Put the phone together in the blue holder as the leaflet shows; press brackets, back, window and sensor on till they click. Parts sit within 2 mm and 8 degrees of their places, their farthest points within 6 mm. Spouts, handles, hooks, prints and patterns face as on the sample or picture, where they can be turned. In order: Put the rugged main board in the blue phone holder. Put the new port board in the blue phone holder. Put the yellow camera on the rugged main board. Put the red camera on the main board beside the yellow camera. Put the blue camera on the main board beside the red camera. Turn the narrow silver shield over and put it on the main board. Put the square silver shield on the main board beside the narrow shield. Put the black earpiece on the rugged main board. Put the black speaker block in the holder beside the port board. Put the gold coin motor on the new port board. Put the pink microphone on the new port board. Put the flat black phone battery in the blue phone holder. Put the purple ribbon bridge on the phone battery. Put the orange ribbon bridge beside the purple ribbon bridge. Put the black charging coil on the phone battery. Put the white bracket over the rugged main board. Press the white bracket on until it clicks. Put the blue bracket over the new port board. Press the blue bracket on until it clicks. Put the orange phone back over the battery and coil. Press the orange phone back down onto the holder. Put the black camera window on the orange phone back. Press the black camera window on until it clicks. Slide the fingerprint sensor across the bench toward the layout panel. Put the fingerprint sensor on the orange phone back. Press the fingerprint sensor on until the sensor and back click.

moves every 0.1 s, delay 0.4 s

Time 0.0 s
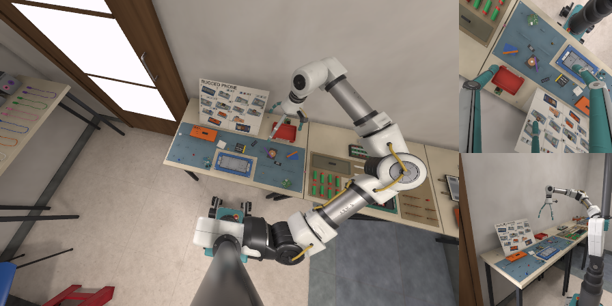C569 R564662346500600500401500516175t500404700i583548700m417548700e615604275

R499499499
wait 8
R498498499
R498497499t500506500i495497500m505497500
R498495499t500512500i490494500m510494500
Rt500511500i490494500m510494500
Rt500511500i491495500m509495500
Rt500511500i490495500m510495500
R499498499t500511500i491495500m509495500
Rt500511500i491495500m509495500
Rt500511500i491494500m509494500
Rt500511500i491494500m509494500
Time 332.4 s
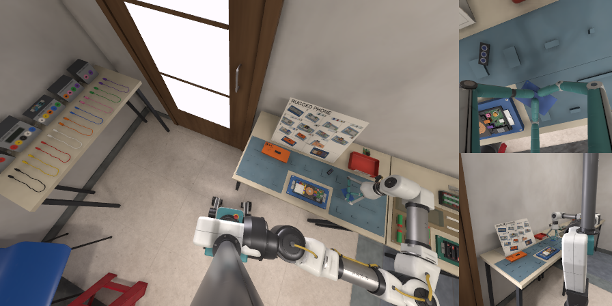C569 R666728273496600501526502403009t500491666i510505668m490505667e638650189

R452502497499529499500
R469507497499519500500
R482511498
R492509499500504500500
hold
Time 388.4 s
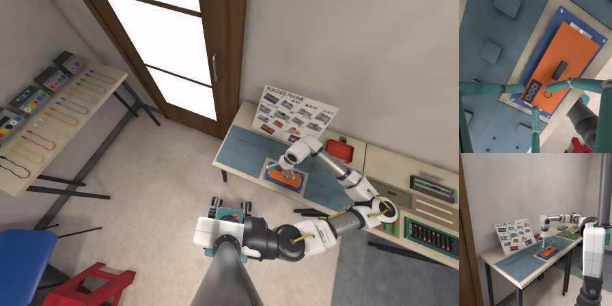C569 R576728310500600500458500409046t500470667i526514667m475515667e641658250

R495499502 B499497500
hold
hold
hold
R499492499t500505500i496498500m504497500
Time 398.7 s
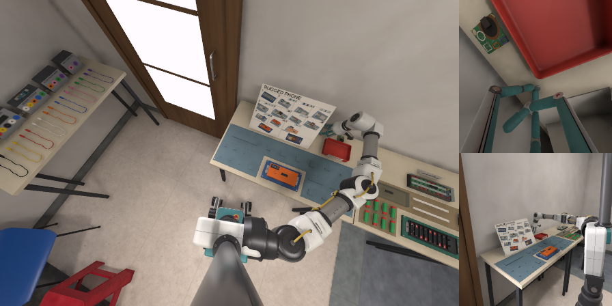C569 R660733372492596526401495485029t500490698i462479622m492504699e632659269

R494499493486499503500t500502500
R490499490488499497500t500498499
R489500487495500492500t500495498
R491500484504500490500m500501501
R493501485510501491500t500499500m499502502
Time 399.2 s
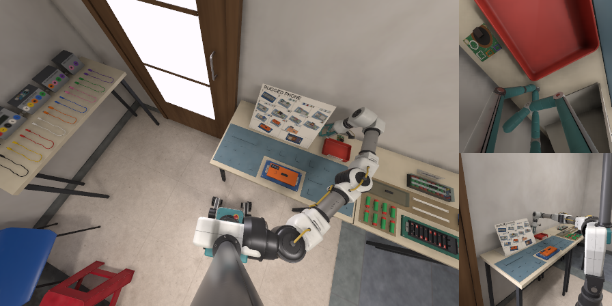C569 R659733370487598514401488489026t500494701i462479622m492504699e628658277

R493501486513500493500
R492501487511500495500t500502501m499503503
R492501486t500501500m501505502
R491502484503500499500m503507501
R491501484502501500500m504505499
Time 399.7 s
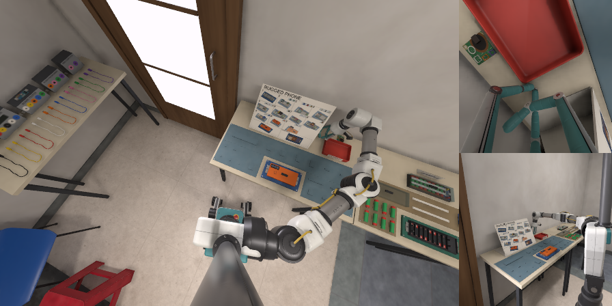C569 R657733365497599513401498490029t500490699i462479622m492503700e632656272

R490499485503506500500m503500498e508497479
R490499486507514499500m502497496
R488499486510523498500m499495498
R486500485514531497500t500500501m498497500
R485500484516527497500m498499502
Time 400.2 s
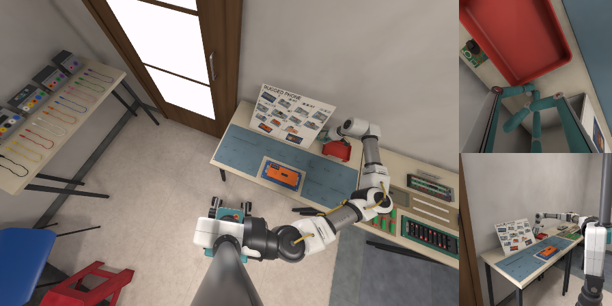C569 R654733360500598521400502491029t500492699i462479622m494509701e638656257

R487501485517512496500t500499501
R490501486516494495500t500499500
R493502488514479494500t500500499
R495502489511473494500
R497501491509476495500t500501498
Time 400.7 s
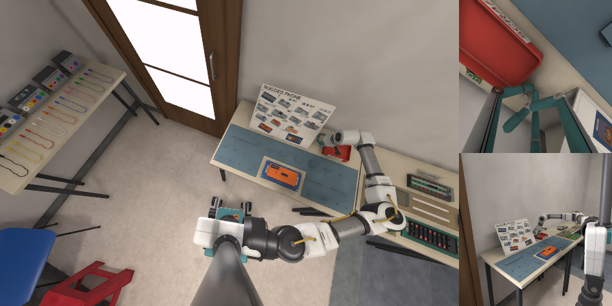C569 R651733356513593535403505523027t500491700i462479622m493504699e643655243

R496500491506482496500t500502499
R495499489
R493498486t500501501
R491498485499499498500t500500502
R491499486498501496500t500499503
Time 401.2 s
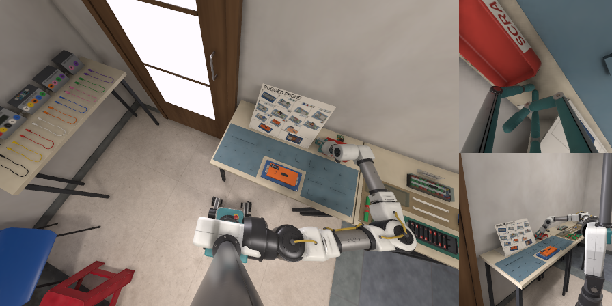C569 R648734353509584553401511499027t500491698i462479622m493504700e644655228

R491499488497502494500t500498502
R492500488497502494500
R493500488t500500498
R494500489t500501496
R496499492499500499500t500501496
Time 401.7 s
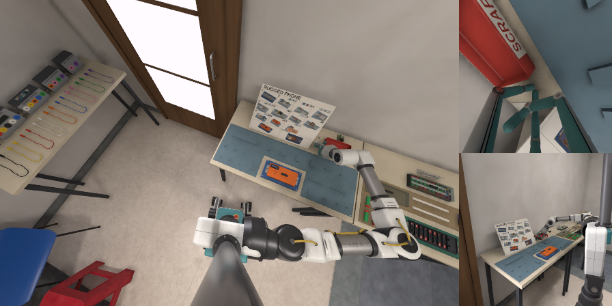C569 R646733349509583554401514494028t500491701i462479622m493504700e645654222

Rt500501498
R498498498t500500501
Rt500500502
Rt500500502
hold
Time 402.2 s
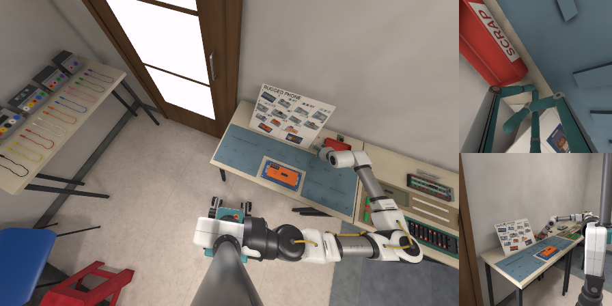C569 R644734345514584552402519495027t500491697i462479622m493504700e645654220

hold
hold
hold
R499499500
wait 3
R498495499
R498489499
R498482499
R499477499
R499478500
R499482500
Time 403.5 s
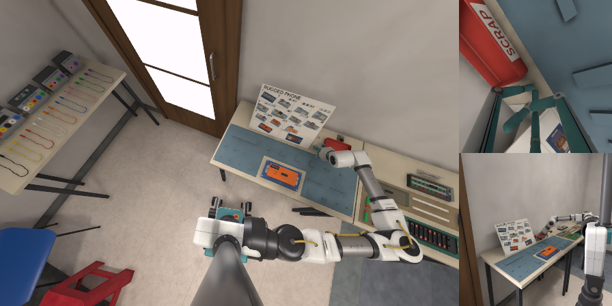C569 R644733345514584552402519495027t500491700i462479622m493504700e645654220

R499487500
hold
hold
hold
hold
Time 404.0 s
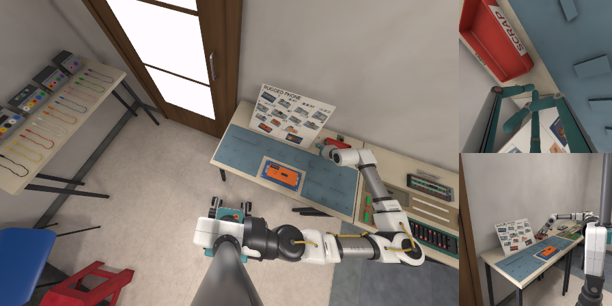C569 R644726345514584552402519495027t500491700i462479622m493504700e645653219

R499498499498496499500t500474490i534519537m475515485
R499497500495492498500t500477470i551529545m480512470
R500496501490483497500t500486471m487508472
R500494502486475496500t500503483m502499485
R501493503482468495500t500510496m508496496
R500493503480464495500t500510499m509495499e498501541
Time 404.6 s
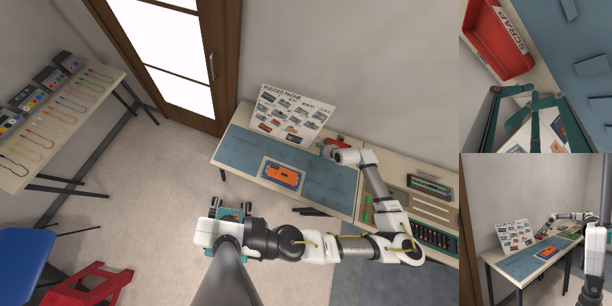C569 R644725345513585552402519494032t500483697i469482634m487507696e645653219

R499493503479462494500t500503499m501499499e496499547
R498493502479461494500t500506496i493496496m506496496e494497549
R497494502479462494500t500503500i499500500m502499500
R497496501479463494500t500504501i502501501m503498501
R497497501482467495500t500501500i499500500m502499500
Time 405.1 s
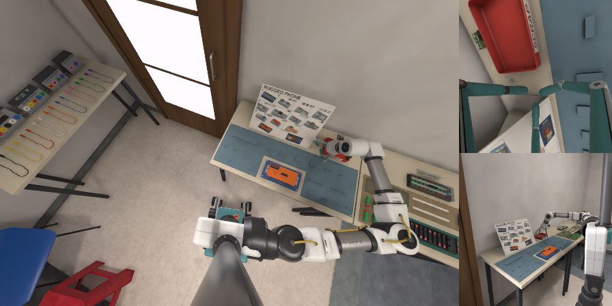C569 R644724345503593537411519459025t500479668i513507667m482511668e644653228

R497499500485473495500t500510494i488493493m513493493
R497506499490482497500t500502500i499499500m502499500
R498514498t500498503i506503503m497501503
R499521498
R499524498
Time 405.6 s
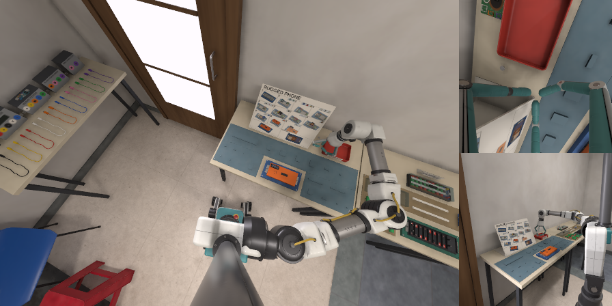C569 R643724344498600509445506416017t500484667i511507667m486508667e641652247

R499522499
R499518500
R499512499
hold
hold
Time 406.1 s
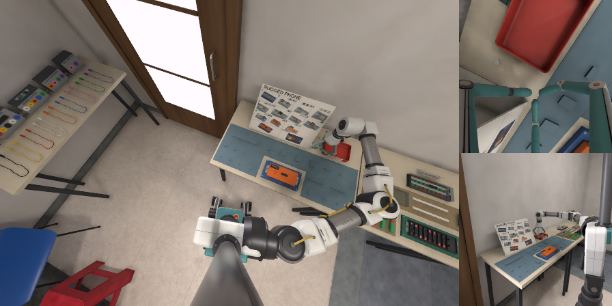C569 R643730343500600500459500409016t500486667i512507667m488507667e640654253

hold
hold
hold
hold
R499491499t500498500i502501500m498501500
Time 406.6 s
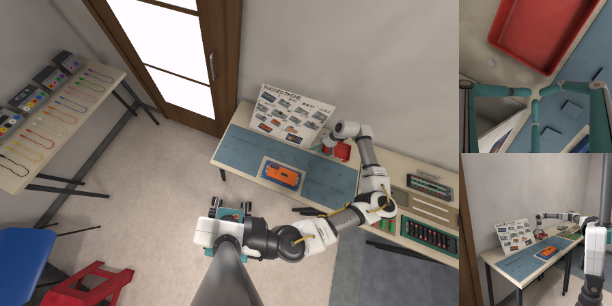C569 R643735343500600500459500409016t500486667i512507667m487507667e640655253

R499483499
R498478499
R498478499
R498484499
hold
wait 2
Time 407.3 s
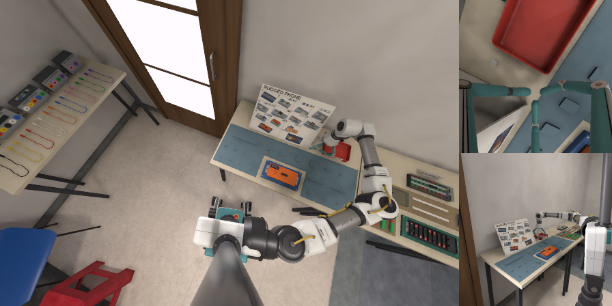C569 R643731343500600500459500409020t500484667i514508667m486508667e640655253

hold
B500496500
B501486500
B503472500
B505459500
B506451500
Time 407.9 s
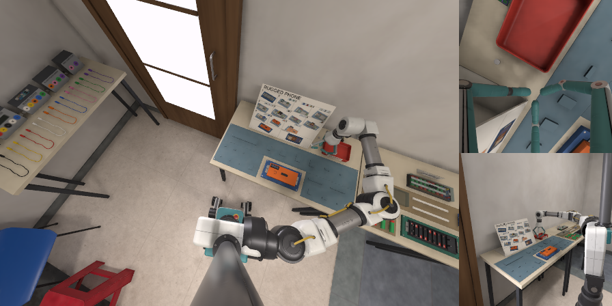C569 R643728343500600500459500409020t500484667i514508667m486508667e640654253

B506449500
B506453500
B505462500
B503476500
B501490500
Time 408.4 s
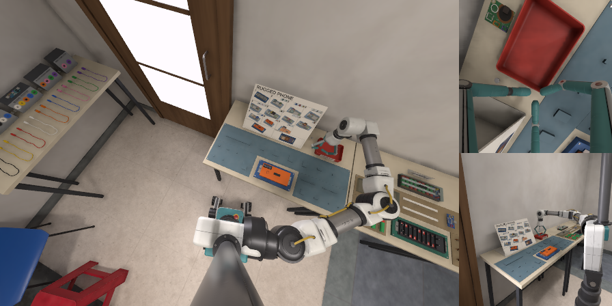C569 R646728342500600500459500409020t500484667i514508667m486508667e644654252

hold
hold
hold
hold
hold
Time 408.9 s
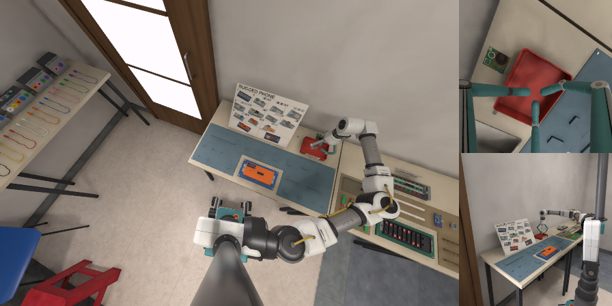C569 R640729343499600500459500409020t500484667i514508667m486508667e635653254

hold
hold
hold
hold
R498491499t500502500i498499500m502499500
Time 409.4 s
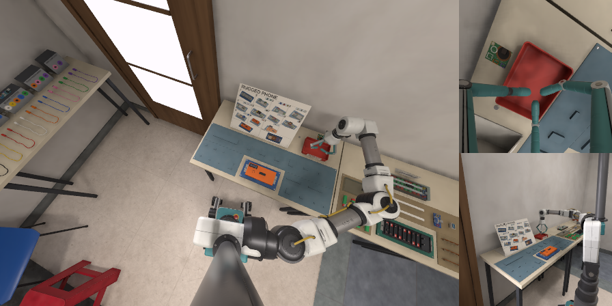C569 R643728343500600500459500409020t500484667i514508667m486508667e640653253

R498485500500501500500t500502499i497499499m503499499
R495484505501507503500t500510495i489494494m511494494
R490488512501515506500t500501500i499500500m501500500
R485495520501525509500t500507497i492495497m508495497
R480500526501533512500t500497503i504502504m496502504
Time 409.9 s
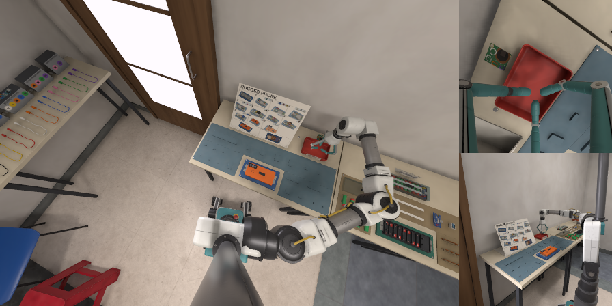C569 R643728343500600500459500409019t500484667i514508667m486508667e640653253

R477503530501537514500
R476505531501539515500
R476506531500539516500m499501500
R476506531498539517500
R477506530497538517500
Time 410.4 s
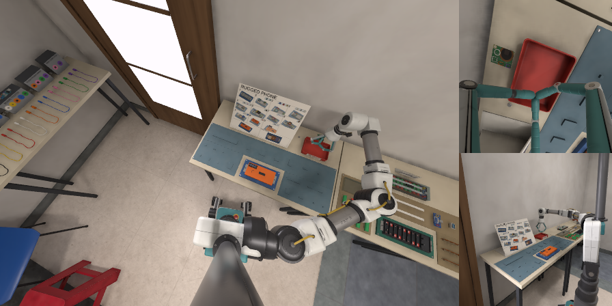C569 R639724348491600502440496420002t500492665i506504665m494503665e638654257

R478506529496535517500
R482509522496529514500
R486512515497522511500
R490514509
R492513504500507503500
